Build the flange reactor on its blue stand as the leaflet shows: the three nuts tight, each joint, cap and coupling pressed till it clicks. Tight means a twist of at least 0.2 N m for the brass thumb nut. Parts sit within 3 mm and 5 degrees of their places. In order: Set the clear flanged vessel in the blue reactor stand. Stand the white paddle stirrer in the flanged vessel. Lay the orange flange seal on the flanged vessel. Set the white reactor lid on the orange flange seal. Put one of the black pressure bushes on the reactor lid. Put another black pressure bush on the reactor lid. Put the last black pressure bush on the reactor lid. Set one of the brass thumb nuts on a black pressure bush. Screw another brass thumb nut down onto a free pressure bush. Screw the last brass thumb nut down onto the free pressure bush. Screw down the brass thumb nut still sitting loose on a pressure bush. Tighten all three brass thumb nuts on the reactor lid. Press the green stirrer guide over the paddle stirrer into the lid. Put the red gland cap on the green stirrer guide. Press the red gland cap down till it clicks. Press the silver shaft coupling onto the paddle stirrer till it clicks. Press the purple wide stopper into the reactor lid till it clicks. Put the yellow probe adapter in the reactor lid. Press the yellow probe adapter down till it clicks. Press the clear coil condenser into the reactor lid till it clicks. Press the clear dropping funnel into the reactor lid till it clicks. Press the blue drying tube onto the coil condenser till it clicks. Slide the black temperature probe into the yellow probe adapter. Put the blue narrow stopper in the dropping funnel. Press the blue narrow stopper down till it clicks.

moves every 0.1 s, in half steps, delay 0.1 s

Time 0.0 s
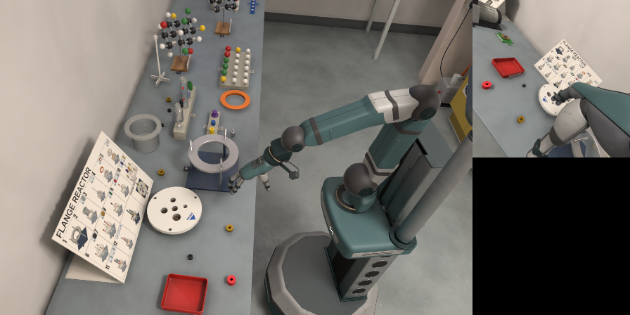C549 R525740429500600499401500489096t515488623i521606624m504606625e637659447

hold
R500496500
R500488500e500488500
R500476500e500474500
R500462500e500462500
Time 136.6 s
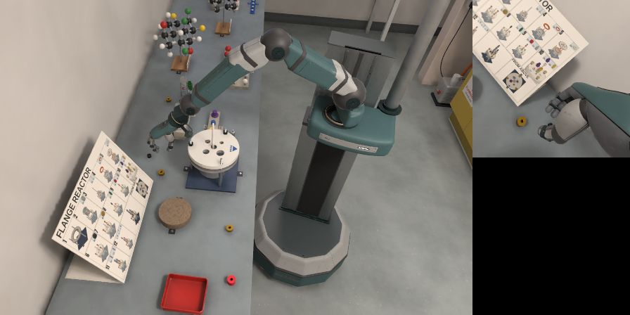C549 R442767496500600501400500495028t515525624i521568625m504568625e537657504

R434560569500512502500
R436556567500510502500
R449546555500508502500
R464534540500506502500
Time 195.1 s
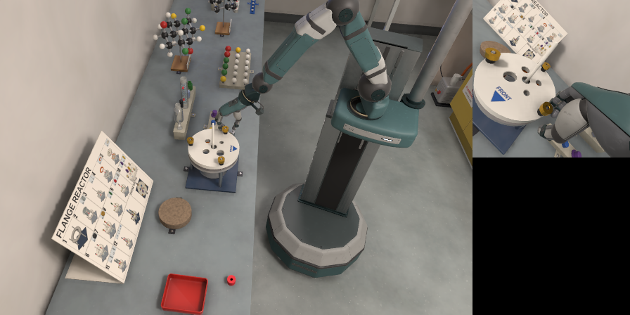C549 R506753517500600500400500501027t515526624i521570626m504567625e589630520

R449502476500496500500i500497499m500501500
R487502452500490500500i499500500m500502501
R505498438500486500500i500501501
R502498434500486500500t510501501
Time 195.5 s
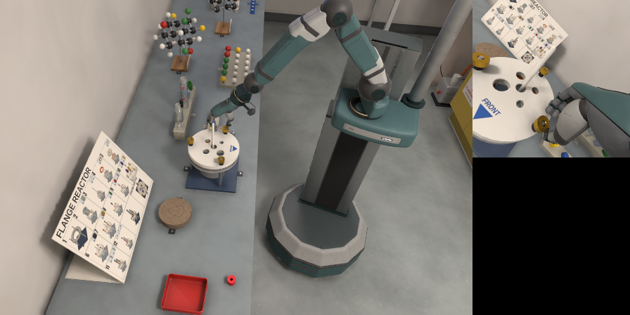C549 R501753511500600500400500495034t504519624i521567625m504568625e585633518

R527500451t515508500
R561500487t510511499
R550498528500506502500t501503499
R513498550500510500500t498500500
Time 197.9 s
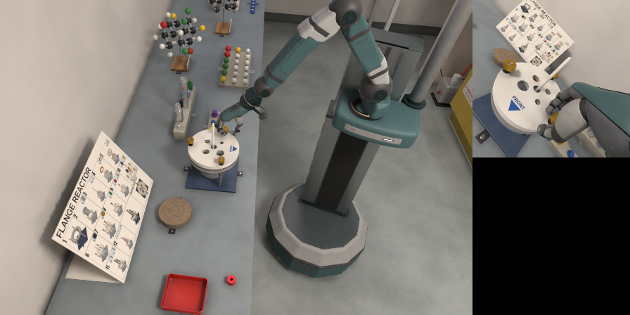C549 R507753510499600500400499495031t516527624i521569625m505576627e590630517

R494502564500514498500i500499500m499489497
R454500536i499491499m500496499
R438500497500500500500i500493499m500499500
R469502463500492500500i500498500m500502501
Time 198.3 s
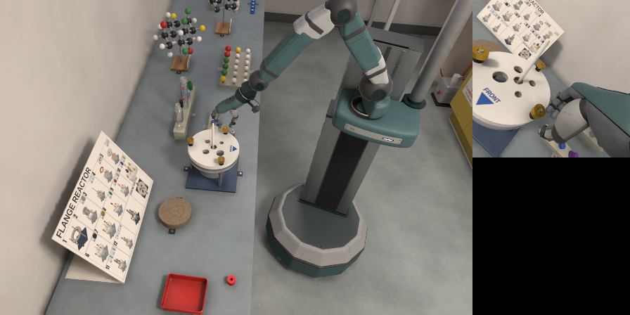C549 R500753517500600500400500501026t516526624i521567625m504566625e586632520

R501500441500488500500
R500498431500486502500i500501500m500501500
R509500441500488502500t512504501
R547500469t511512500
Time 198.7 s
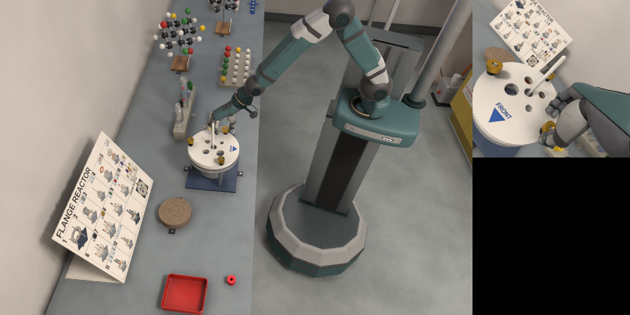C549 R501753505500600500400500492031t514521625i521567625m504568625e586633516

R563500509500502500500t503505500
R530496541500508500500t499501500
R499500559500512498500
R503504573500516498500m499491498
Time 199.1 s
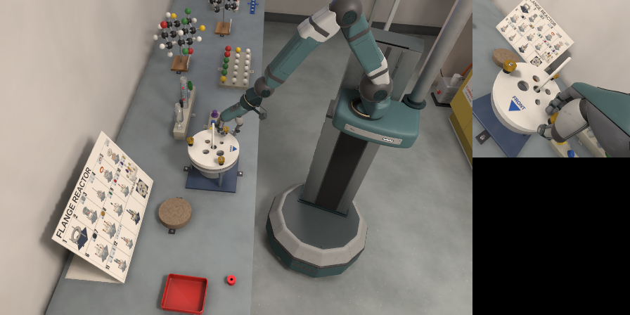C549 R507753509499600500400500495031t516526625i521568625m505576627e590630517

R494500566500514500500m499489497
R454500538i498491499
R437500499500500500500i499492499m499500500
R471504463500492498500i500498500
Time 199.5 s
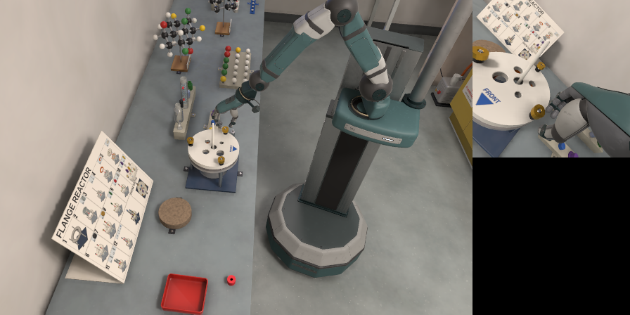C549 R500753517500600500400500501026t515526625i521567625m504566624e586633520

R503500442500488500500m500502501
R500498431500486502500i500501500
R489500440500490500500t514501501i500501500
R487500462500494500500t523509501
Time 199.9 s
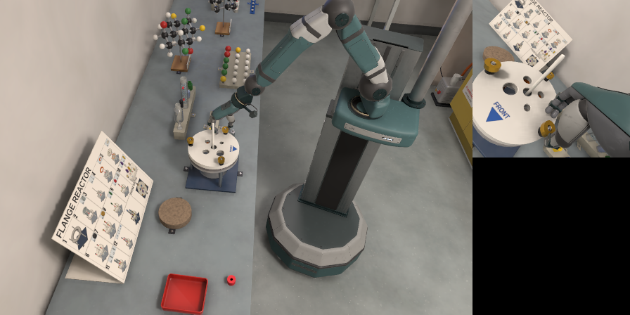C549 R500753506500600500400500492036t509516625i521567625m504568625e585633516

Rt513513498
R499498504t501503499
Rt496500500
R500488498t495498501i500501500m500501500
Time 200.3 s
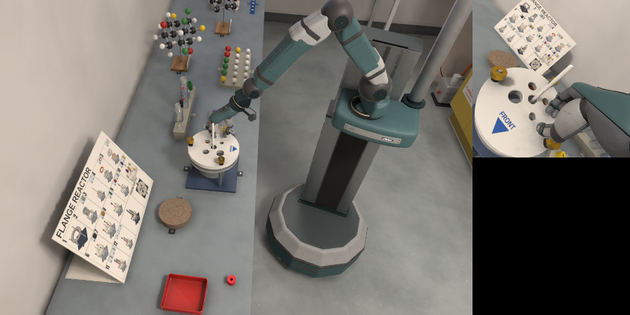C549 R499753504500600500400500491026t518527624i521567625m504568625e585633515

R500468500
R497454504500502500500
R487454504500502498500
R466466509501502494500
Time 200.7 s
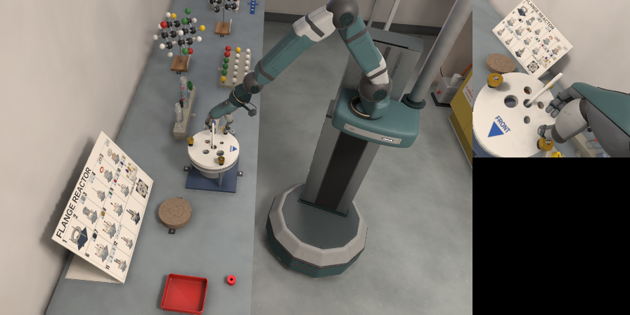C549 R498745504500600500400500492028t516526625i521568625m504569625e589630516

R441482517501504490500
R421494514500504486500
R411500497500502484500
R415502471500496484500
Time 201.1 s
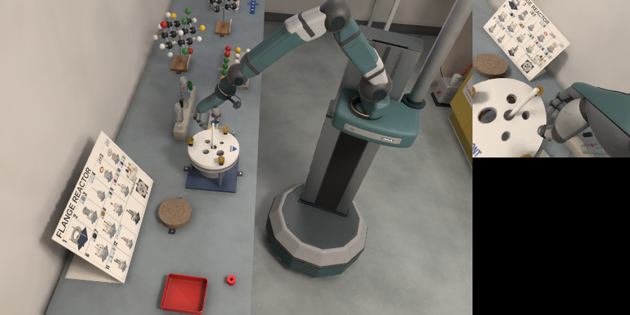C549 R484743506510600500401510494028t515526625i521568625m504569625e580638516

R429506449502492484500
R446508441502490488500
R463508448501492492500
R479506463501494496500
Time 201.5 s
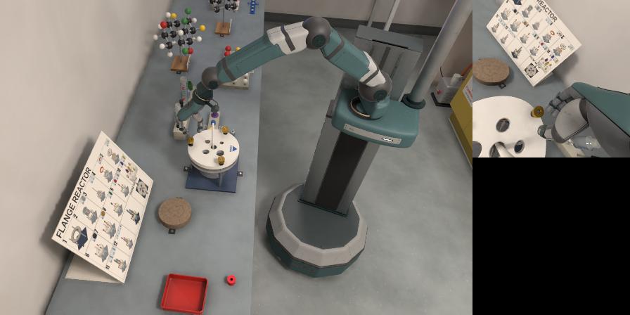C549 R472744496520598502403520488028t515526625i521568625m504569625e569650511

hold
R499500494
hold
hold
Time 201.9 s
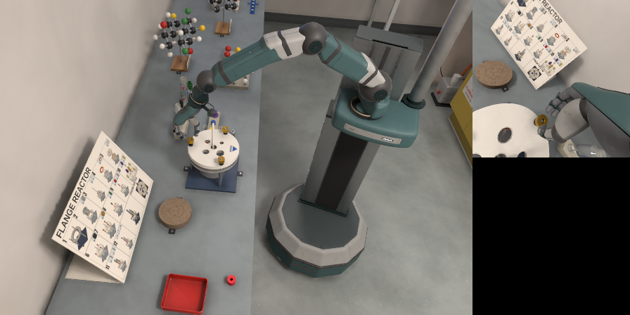C549 R471745494520598503403520487028t515526625i521568625m504569625e568651510

hold
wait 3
R500506484500498498500i500499500m500499500
R501514468500494498500
R499522464
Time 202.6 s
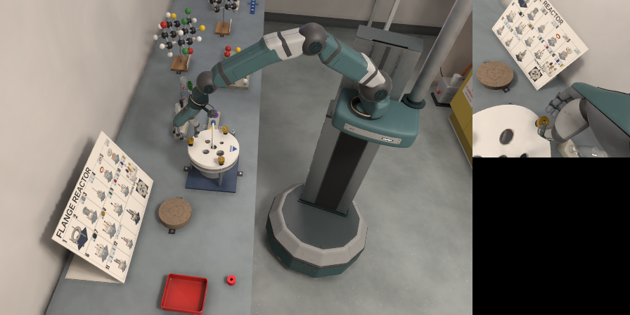C549 R471746490521598503403521485027t515525625i521568625m504568625e568653509

R500526472500496500500
R500530484
R505530495
R524520504
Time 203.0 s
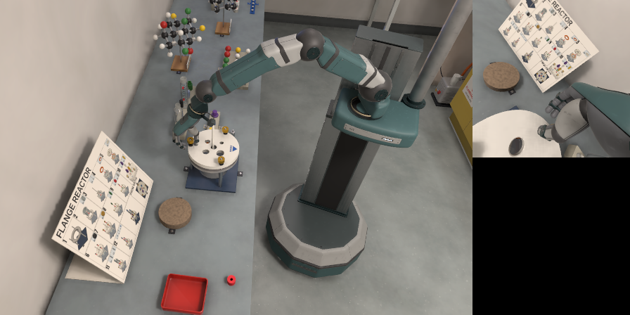C549 R472752487521598504404521483027t515525625i521567625m504568625e566656507

R541506510
R524498530500504500500
R495498550500508500500
R488500567500512500500
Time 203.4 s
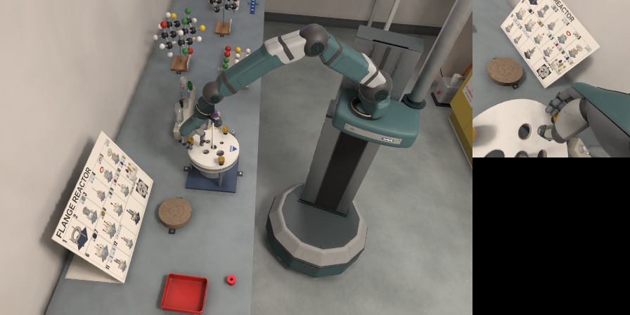C549 R476753490521598503403521485029t515525625i521567625m506572627e568652509

R494500578500512500500
R468498552500508500500m499494498
R435498513i499492499m500498500
R452502471500496498500i500498500m500500499
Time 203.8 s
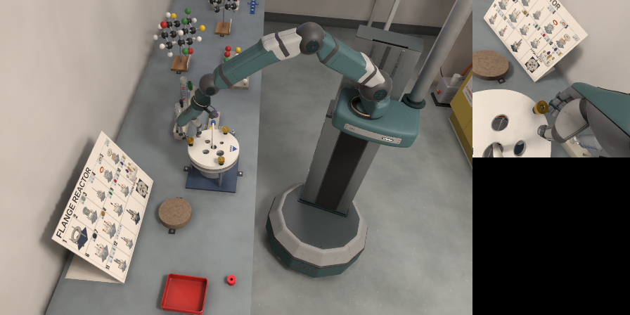C549 R469752500521598502403521491027t515525625i521568625m504567625e564657513

R493504448500492500500m500501500
R511496437500490502500
R508496432500490502500t509502500
R531498452500492500500t513508500
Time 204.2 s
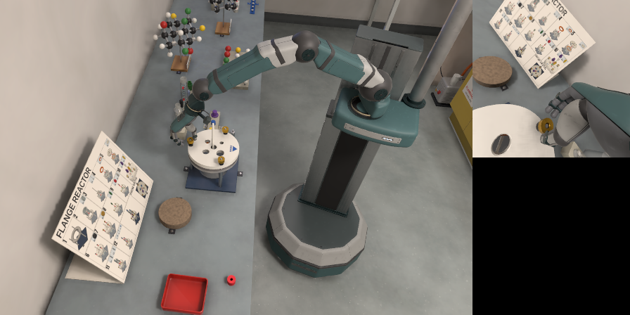C549 R468752489521598503403521484034t511519625i521567626m504568625e564659508

R564502493t507510499
R549496536500504500500t501502500
R506496555500510500500t498500500
R488502565500512500500
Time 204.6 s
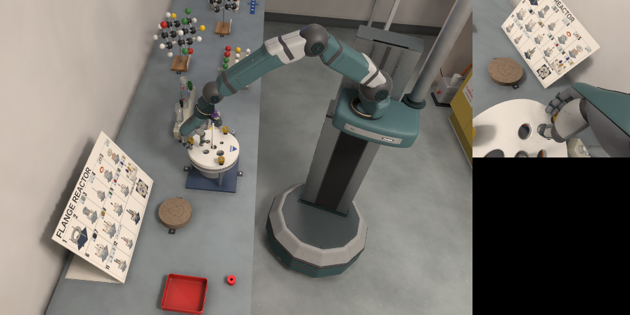C549 R476753491521598503403521485030t517527624i521567626m505575627e568652509

R495500574500512500500m499492498
R468496548500508500500i499497499m500494499
R436498511i499492498m500499500
R452504469500496500500i500498499
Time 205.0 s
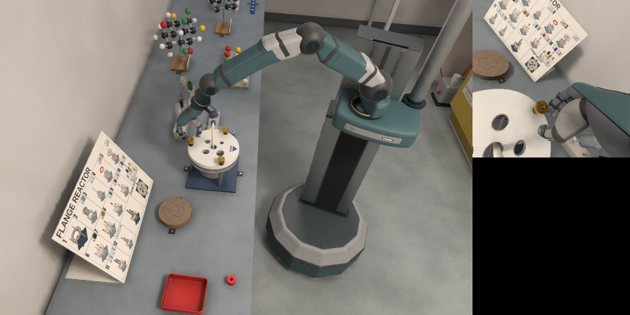C549 R469752500521598502403521491026t515526624i521568625m504567625e564657513

R496504447500492500500
R511496437500490502500
R506496432500490502500t509501500
R531500452500492500500t513508500
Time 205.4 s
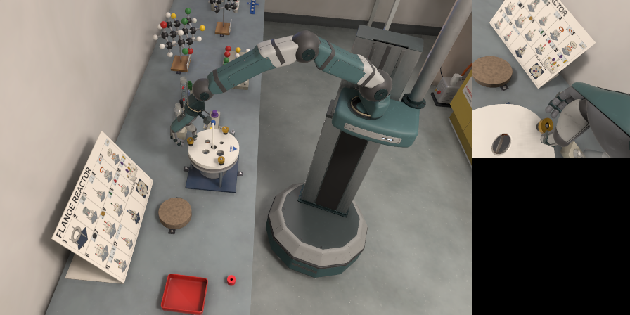C549 R468753489521598503403521484034t511518625i521567625m504567625e564659508

R564502493500498500500t508510499
R549496536500504500500t501502500
R506496555500510500500t498500500
R488502565500512498500
